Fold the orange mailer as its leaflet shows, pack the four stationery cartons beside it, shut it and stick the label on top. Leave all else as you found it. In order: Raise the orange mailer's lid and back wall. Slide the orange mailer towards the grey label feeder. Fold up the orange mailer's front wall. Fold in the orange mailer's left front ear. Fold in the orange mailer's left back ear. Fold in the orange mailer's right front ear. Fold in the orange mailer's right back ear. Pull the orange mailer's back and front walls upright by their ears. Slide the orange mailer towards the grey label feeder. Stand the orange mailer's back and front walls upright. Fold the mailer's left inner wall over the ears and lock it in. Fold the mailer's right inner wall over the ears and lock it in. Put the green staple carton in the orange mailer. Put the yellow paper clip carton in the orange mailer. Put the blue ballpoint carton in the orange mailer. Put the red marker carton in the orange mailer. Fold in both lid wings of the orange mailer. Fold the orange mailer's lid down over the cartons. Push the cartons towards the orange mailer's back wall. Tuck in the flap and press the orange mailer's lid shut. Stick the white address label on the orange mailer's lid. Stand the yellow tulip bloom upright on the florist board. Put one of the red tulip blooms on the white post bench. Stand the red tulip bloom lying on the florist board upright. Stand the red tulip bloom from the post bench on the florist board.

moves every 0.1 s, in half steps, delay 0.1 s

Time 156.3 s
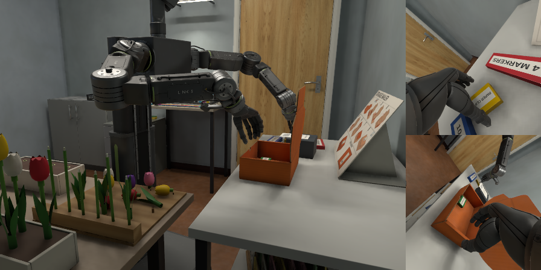C513 R534551473529595487551496586040t513513605i518566605m503566605r489566602l477568591e439511445 L608576596500600500439500421079t513506605i518415606m503415605r490415603l477416588e556493631

L496534498t500496499i500503499m500505500l500505502
L498532499t500497499i500503499m500505500r500504500l499505501
L497524501t500496500i500504500m500505500l499505500
Lt500494500i500506500m500505500r500504500
Lt500494500i500506500m500505500r500504500
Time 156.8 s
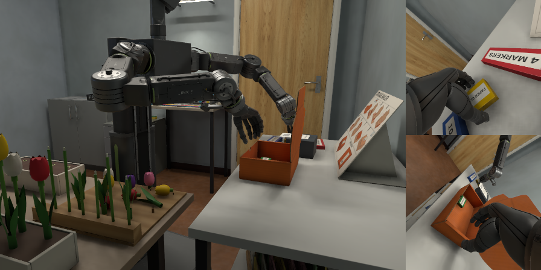C513 R534551473529595487551496586040t513513605i518566605m503566605r489566602l477568591e439512444 L608582596500600500439500421067t513500604i518420605m503422605r490420603l477427592e556497629

Lt500494500i500505500m500505500r500504500l500503500
Lt500494500i500506500m500505500r500504500l500506500
Lt500494500i500506500m500505500r500504500
Lt500495500i500505500m500505500r500504500l500505500
Lt499500500i500505500m500502500r500504500l500505500
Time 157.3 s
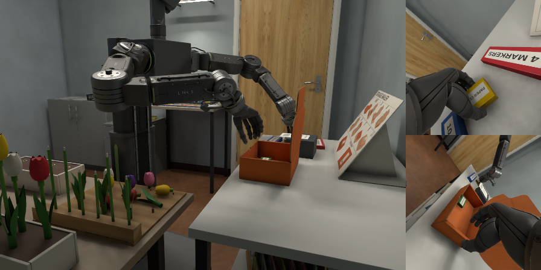C513 R534551473529595487551496586040t513513605i518566605m503566605r489566602l477568591e439512444 L608583596500600500439500421049t513491604i518430605m503430605r490427602l477435592e556498629

Lt500494500i500502500r500508500l500499500
Lt500488499i500504500m500501500
Lt501482498i500506499m500503499
Lr500502499
Li500509499m500505499l500501500
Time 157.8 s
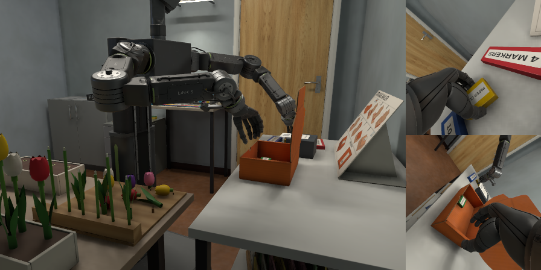C513 R534551473529595487551496586040t513513605i518566605m503566605r489566602l477568591e439512444 L608583596500600500439500421046t513490604i518432605m503431605r490432603l477435592e556498629

Lt500484498
hold
Lr500502500
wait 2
R485498459516526507500 L498482499
R475500419535550515500 L498464499
R464500388548568519500 L498450499
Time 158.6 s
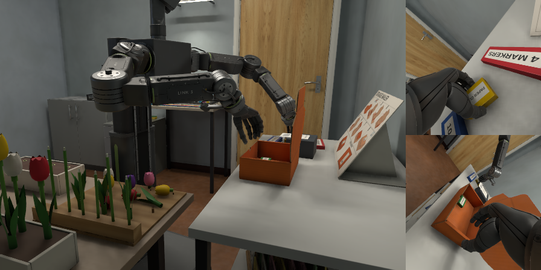C513 R534551472527596489554495584040t513513605i518566605m503566605r489566602l477568591e438512444 L608583596500600500439500421045t513490604i518432605m503432605r490432602l477436592e556497630

R461502380550572520500 L493444497500502500500e502460505
R460500377550574520500e470498498 L478428481502516501500e499444508
R463502385548570521500e469486497 L459408460504532502500e496432514
R474500421533548515500 L445398441504546502500e492430514
R485500460516526507500 L438400431503552503500e490428507
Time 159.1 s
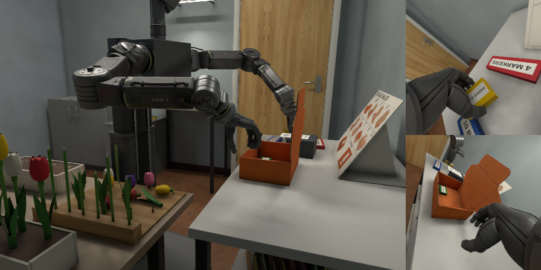C513 R526552447512598516590482540040t513513605i518566605m503566605r489566602l477568591e428510444 L605569593500600501433500426045t513490604i518432605m503432605r490432602l477436592e556487633

L437408420503558503500e492424488
R497500501500502500500 L437416409503560503500e493426475
L437430400503562503500e496438463
R499498502 L437446391503564503500e500454456
L437466385500562504500e504470445
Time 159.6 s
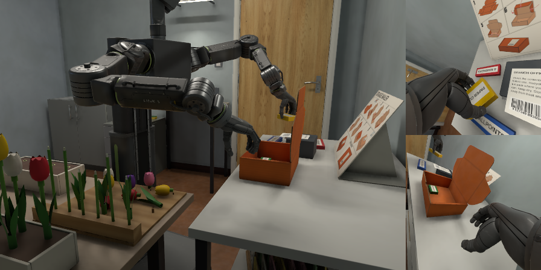C513 R524552442511597522594483528040t513513605i518566605m503566605r489566602l477568591e426508443 L591549575499600504408501461045t513490604i518432605m503432605r490432602l477436592e554472631

L437480380500558504500e508482433
L438494379498554504500e509492425
L437504376498550505500e508500416
L438512377496544505500e505506408
L438518377496538505500e503512403
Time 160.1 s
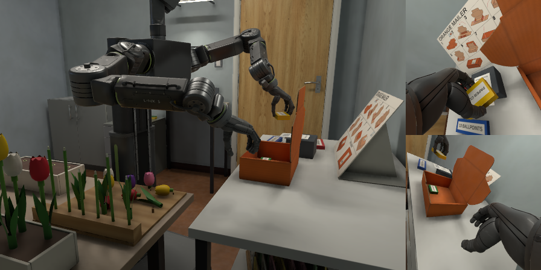C513 R524552442511597522594483528040t513513605i518566605m503566605r489566602l477568591e427508443 L579545551499600505400499500045t513490604i518432605m503432605r490432602l477436592e555467616

L438522377496532505500e499522397
L438524379496528505500e494526395
L438526379497526503500e488530394
L440528379497522503500
L442528378496518505500
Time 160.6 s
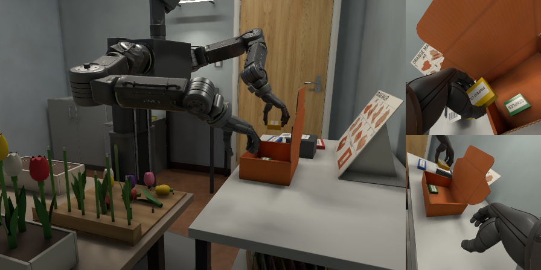C513 R524552442511597522594483528040t513513605i518566605m503566605r489566602l477568591e426508443 L565550521497600505404495528045t513490604i518432605m503432605r490432602l477436592e555471594

L443526377496514505500
L443526377496512505500
L446532384497508503500
L452566424t499484498e467580431
Re506504501 L462604468497502501500e483606464
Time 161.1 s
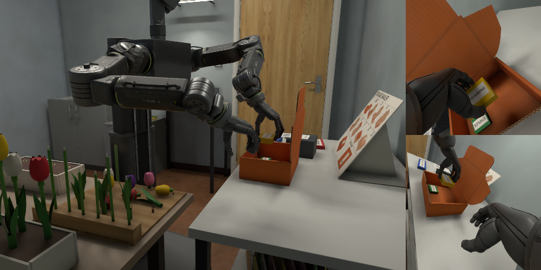C513 R524552442511597522594483528040t513513605i518566605m503566605r489566602l477568591e426508443 L553556494494600504408493539045t513490604i518432605m503432605r490432602l477436592e547481571

L475626498e490626487
L489622506e488622497
L496592505e488596503
L497554503e489562504
L497524503
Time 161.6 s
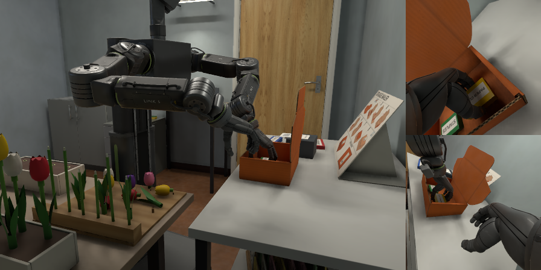C513 R524552442511597522594483528040t513513605i518566605m503566605r489566602l477568591e426509443 L548579490493600504409492540045t512490604i518432605m503432605r490432602l477436592e544503567

hold
hold
hold
hold
hold
hold
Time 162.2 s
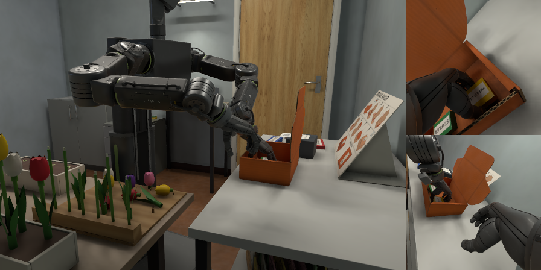C513 R524552442512597522594483528040t513513605i518566605m503566605r489566602l477568591e426508443 L547582490493600503408493540045t512490604i518432605m503432605r490432602l477436592e544507567

L500500504
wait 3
Lt500492499i499504500m500502500r500501500
Lt499500500i500501500m500501500r500501500
Lt500501500i500499500m500499500r500499500l500499500
Lt500501500i500498500m500498500r500498500l500498500
Lt500501500i500497500m500497500r500497500l500497500
Lt500502500i500497500m500497500r500496500l500496500
Lt500508500i500492500m500492500r500492500l500491500
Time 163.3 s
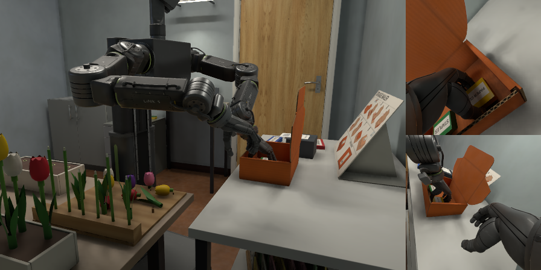C513 R524552442511597522594483528040t513513605i518566605m503566605r489566602l477568591e426509443 L547582490493600503408493540050t512492604i518430605m503430605r489430602l477434592e544507568

Lt500510500i500490500m500490500r500490500l500488498
hold
Ll500495498
hold
hold
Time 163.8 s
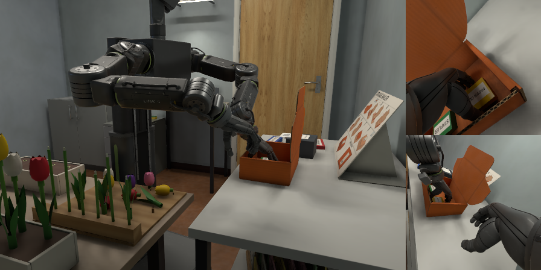C513 R524552442511597522594483528040t513513605i518566605m503566605r489566602l477568591e426508443 L547582490493600503408493540071t512502604i518419605m503419605r489419602l477421590e544507568

L501496503
L501492503
L506474501
L512448499
L518416495
L523386493e516438509
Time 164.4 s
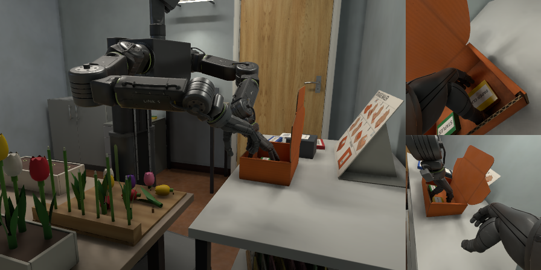C513 R524552442511597522594483528040t513513605i518566605m503566605r489566602l477568591e426508443 L548578490493600503408493540071t512503604i518419605m503419605r489419602l477420589e545505568

L524386515498506499500e528432532
L529412559498514499500e545438572
Re504502500 L531442599497520501500e553440604
L530462620497520501500e549442618
L526474629497520501500e539452624
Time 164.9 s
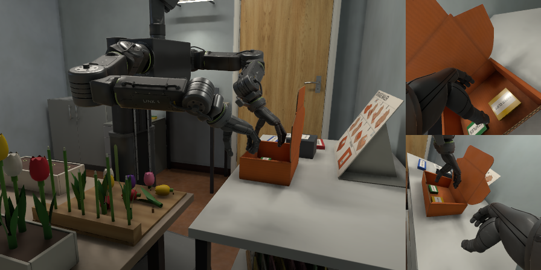C513 R524552442512597522594482528040t513513605i518566605m503566605r489566602l477568591e426508443 L554558497494600502411494546071t512503604i518419605m503419605r489419602l477420589e552492579

L519480631498518499500e530468631
L514488633498514499500e519480631
L509496633e510494636
L508504635500504500500e500508638
L508510635501502498500
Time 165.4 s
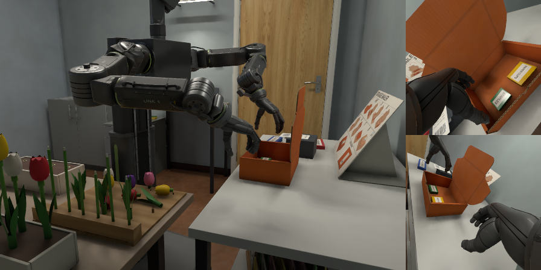C513 R524552442512597522594482528040t513513605i518566605m503566605r489566602l477568591e426508443 L559554525495600500417496556071t512503604i518419605m503419605r489419602l477420589e559484608

L509516633502500496500
L510524631502496496500
L513528630502494496500
L518532628502492496500e452514619
L526536625502490496500
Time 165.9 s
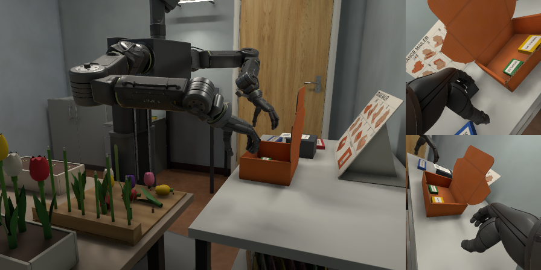C513 R524552442512597522594482528040t513513605i518566605m503566605r489566602l477568591e426508443 L562557553498600500417498555071t512503604i518419605m503419605r489419602l477420589e554488638

L534538620502490496500
L544540613503490497500
L553542608503492499500
L565544601
L580544592498498499500
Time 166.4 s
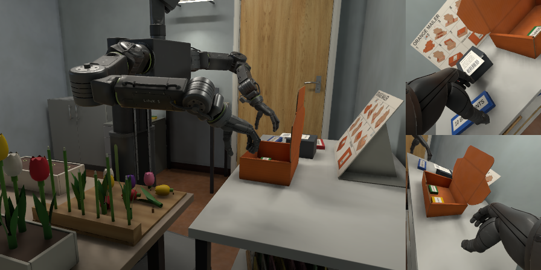C513 R524552442512597522594483528040t513513605i518566605m503566605r489566602l477568591e427509443 L570566579500600501413500549071t512503604i518419605m503419605r489419602l477420589e541492660

L572542569498498499500
L546540540
L518530514
L503518503
hold
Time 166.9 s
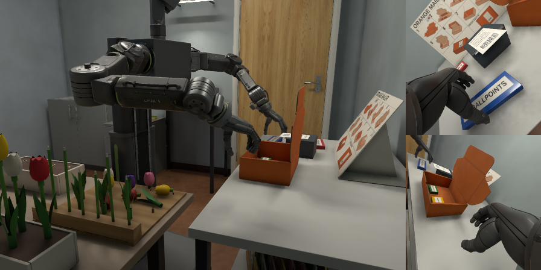C513 R524552442511597522594483528040t513513605i518566605m503566605r489566602l477568591e427509443 L583575592500600500412500548071t512503604i518419605m503419605r489419602l477420589e537494665

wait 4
L498498499
hold
L498498499
hold
hold
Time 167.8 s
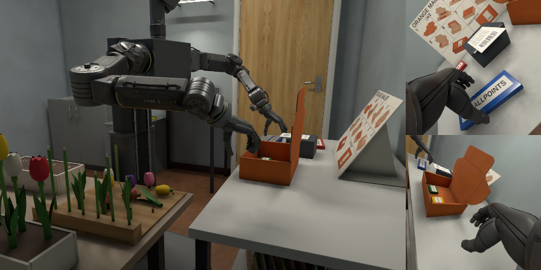C513 R524552442511597522594483528040t513513605i518566605m503566605r489566602l477568591e427509443 L583576592500600500412500548071t512503604i518419605m503419605r489419602l477420589e537495664

L496514498t500495500i500506500m500505500r500505500l500511502
L496528498
L496536498t500495500i500505500m500505500l500510502
L497534501t500496500i500505500m500505500r500505500l500507500
L497524501t500495500i500506500m500505500r500505500l500506500
Lm500505500r500505500l500505500
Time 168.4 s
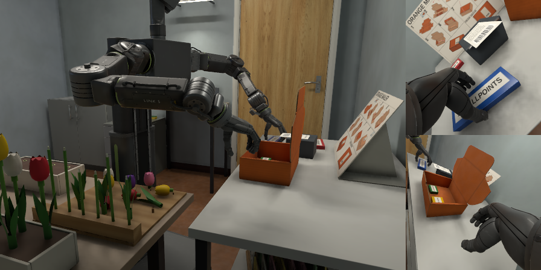C513 R524552442511597522594483528040t513513605i518566605m503566605r489566602l477568591e427509443 L583582592500600500412500548059t512497605i518426605m503425605r489424602l477433592e539496662

Lt500496500i500505500m500505500r500505500l500506500
Lt500496500i500505500m500505500r500505500l500505500
Lt500496500i500505500m500505500r500505500l500505500
Lt500501500i500505500m500505500r500505500l500500501
Li500499500m500505500r500505500l500499500
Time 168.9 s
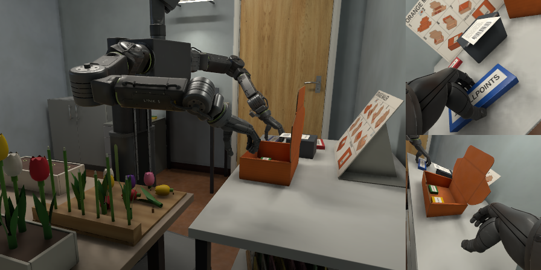C513 R524552442511597522594483528040t513513605i518566605m503566605r489566602l477568591e427509443 L583583592500600500412500548047t513492605i518433605m503433605r490433602l477440592e539497662

Lt500499500i500501500m501500500r500505500l500497500
Lt501492500i500502500r500502500
Lt501485499i500506499m500501499
Lt501482498i500508499m500504499r500503499
Lt500484498
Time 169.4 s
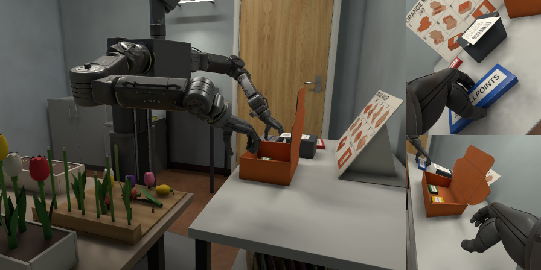C513 R524552442511597522594483528040t513513605i518566605m503566605r489566602l477568591e427509443 L583583592500600500412500548045t513492605i518434605m504434605r489436603l477438592e539497662

Lt500484498i500510498m500505499
hold
hold
L497482501i499509499
L498464499
L498452499
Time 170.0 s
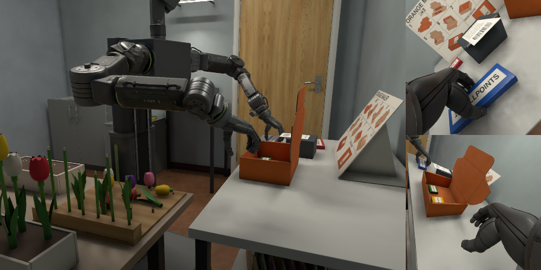C513 R524552442511597522594483528040t513513605i518566605m503566605r489566602l477568591e427509443 L583582592500600500412500548043t513491605i517435605m503435605r489436602l477438592e539497662

L495448498
L469442476497504501500
L444438449495508502500
L434436423493510501500t499484498
L436440408493508501500e536484463
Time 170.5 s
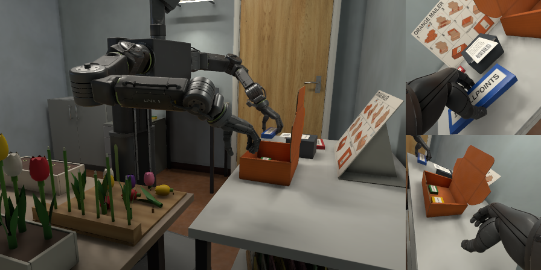C513 R524552442511597522594483528040t513513605i518566605m503566605r489566602l477568591e427509443 L577570586500600498414501551043t513491605i517435605m503435605r489436602l477438592e536494665

L445444397496506500500e551486439
L453450389496504498500e563484423
L461456385499504497500e566486405
L466460380497504497500e565488391
L471468378497504497500e559488382
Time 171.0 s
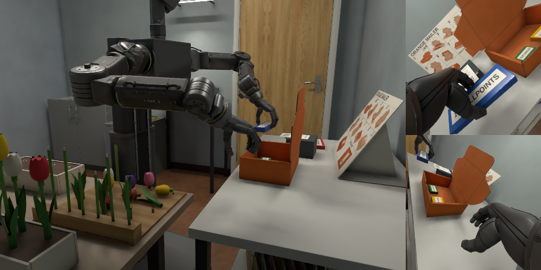C513 R524552442511597522594483528040t513513605i518566605m503566605r489566602l477568591e427509443 L567559565500600496416502554043t513491604i517435605m503435605r489436602l477438592e547491652

L476474376497504497500e550490371
L481478374t498484498e541490367
L484484373500500496500
L487490372500498496500
L490498373500494496500
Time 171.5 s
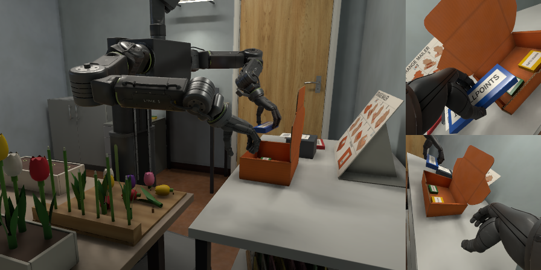C513 R524552442511597522594483528040t513513605i518566605m503566605r489566602l477568591e427508443 L562554534503600496417505555043t512491604i517435605m503435605r489436602l477438592e558489624

L497502372500488496500e498512361
L503508374499484497500e484502357
L510514373499478497500e471496352
L516524380499476497500e462508359
L525560415500480496500e463538396
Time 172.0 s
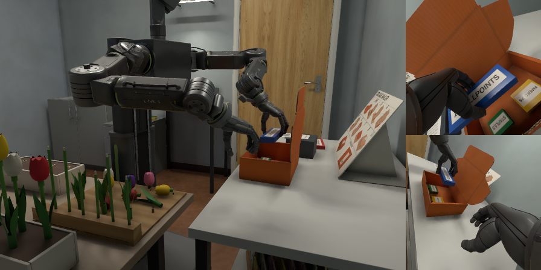C513 R524552442511597522594483528040t513513605i518566605m503566605r489566602l477568591e426509443 L562556505505600497411506546043t512491604i517435605m503435605r489436602l477438592e557490592

L530600452499490497500e470576434
L526622485
L514624502
L506590507
L502556505
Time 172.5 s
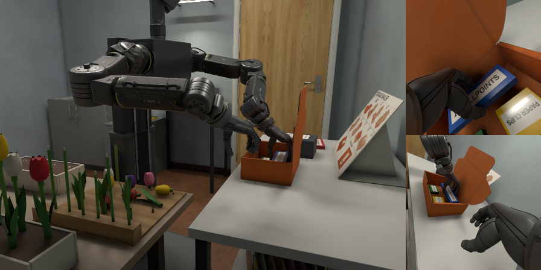C513 R524552442511597522594483528040t513513605i518566605m503566605r489566602l477568591e426508443 L566577496506600497409506540043t512491604i517435605m503435605r489436602l477438592e550503577

hold
L502508505
hold
hold
hold
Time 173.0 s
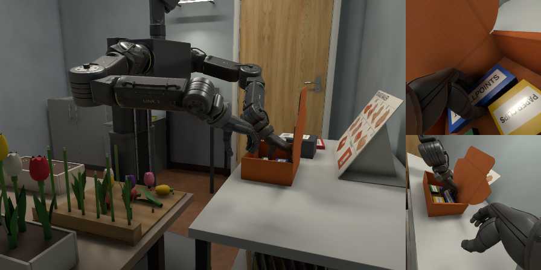C513 R524552442511597522594483528040t513513605i518566605m503566605r489566602l477568591e426508443 L567582496506600497409507540043t512491604i517435605m503435605r489436602l477438592e549508576

hold
hold
L498498504
L499498506
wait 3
Lt500484498i501509499m500504500
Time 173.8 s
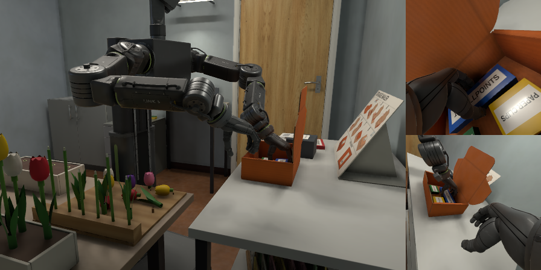C513 R524552442511597522594483528040t513513605i518566605m503566605r489566602l477568591e426508443 L567582497506600497409507540043t512491604i517435605m503435605r489436602l477438592e549508577

hold
L497498503500500496500t500492500i500505500m500502500r500501500
L494496504496500489500t499500500i499500500m500500499r500501500
L491494505492500483500t500501500i499499500m500499500r500499500l500499500
L490488507491500481500t500501500i500498500m500498500r500498500l500498500
L485472509494500484500t500501500i500498500m500497500r500497500l500497500e505486504
L480446511497500492500t500502500i500497500m500497500r500497500l500496500e511468509
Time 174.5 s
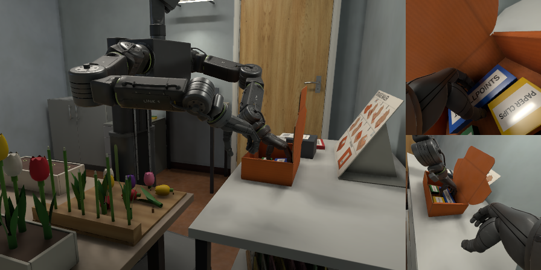C513 R524552442511597522594483528040t513513605i518566605m503566605r489566602l477568591e426508443 L566581497513599494409514540047t512494605i517434606m503434605r489435602l477437592e549508577

L468418514502500505500t500507500i500491500m500491500r500489500l500488499e517446512
L455392522508500521500t501511500i500486500m500486500r500485500l500483497e521424518
L458390545510504522500t501508500e525414537
L479406578507510514500e533424578
L505432607502516505500l500498499e534440611
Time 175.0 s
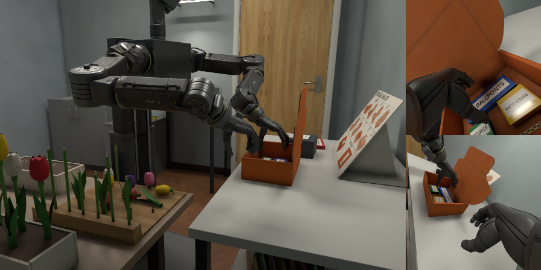C513 R524552442511597522594483528040t513513605i518566605m503566605r489566602l477568591e426509443 L559564501510599495409511540071t512504605i517420606m503420605r489420602l476419590e553496582

L527454623499518502500e530458636
L541466625499516502500e520468644
L550474625499514502500e507476647
L558480622501512503500t500499500e495482644
L563490620e486486636
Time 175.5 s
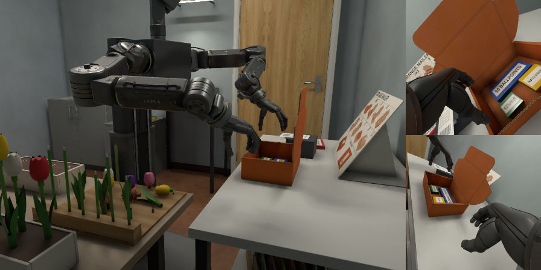C513 R524552442511597522594483528040t513513605i518566605m503566605r489566602l477568591e426509443 L565553525508600494414509551073t513504605i517419606m503418605r489418602l477419589e559486610

L569498616501504503500
L578502611501502503500
L584506607501500503500
L588510602503496503500e471502577
L591516597504492502500e476500555
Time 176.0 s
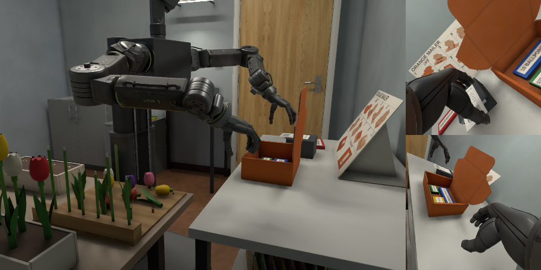C513 R524552442512597522594483528040t513513605i518566605m503566605r489566602l477568591e427508443 L581552550505600494416508554072t513503605i517419606m503418605r489418602l477419589e554485637

L593520591504488502500
L596524586504486502500
L599528583504484502500
L601534577504482502500
L603538574504480502500e512510479
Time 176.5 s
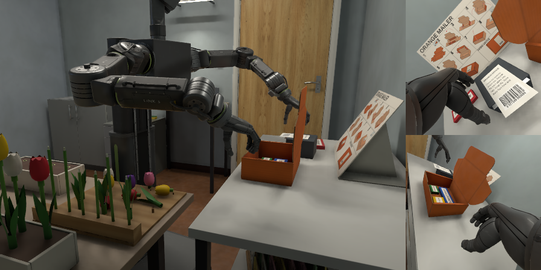C513 R524552442512597522594483528040t513513605i518566605m503566605r489566602l477568591e426509443 L602557570503600497412504547072t513503605i517419606m503418605r489418602l477419589e550486647

L604542567502480501500e516512468
L605546564502480501500e521522457
L605552559504482502500e522538446
L604558557503484503500e527550429
L584556543501488503500
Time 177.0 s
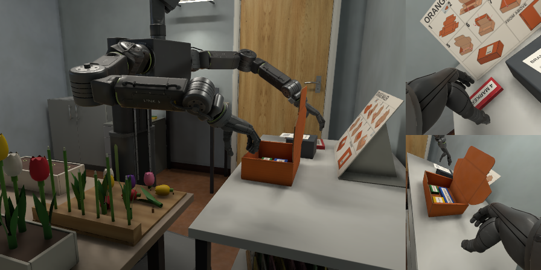C513 R524552442511597522594483528040t513513605i518566605m503566605r489566602l477568591e426509443 L623566584501600499406502535072t513503605i517419606m503418605r489418602l477419589e553490640

L549550524
L518536508
L502520501
hold
hold
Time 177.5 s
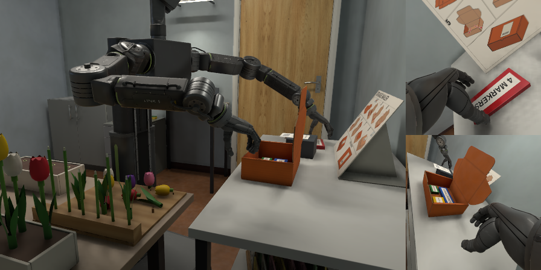C513 R524552442511597522594483528040t513513605i518566605m503566605r489566602l477568591e426508443 L636577591500600500404500529072t513503605i517419606m503418605r489418602l477419589e556499631

hold
hold
hold
L496498500
L495498498
hold
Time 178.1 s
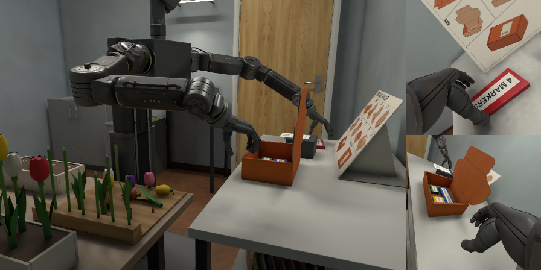C513 R524552442511597522594483528040t513513605i518566605m503566605r489566602l477568591e426508443 L636577591500600500404500529072t513503605i517419606m503418605r489418602l477419589e556499631

hold
hold
hold
L486498478
L477498459
L478498462
